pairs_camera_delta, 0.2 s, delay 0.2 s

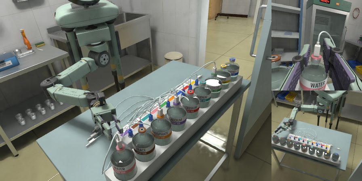R -71 130 652, 42 35 -84, -91 22 -36, 26. Base. Camera 666, -12 -84 -53

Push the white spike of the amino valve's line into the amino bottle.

position x=-18 y=-12 z=+28 rotation rx=-12.3 ry=-13.2 rz=-1.5
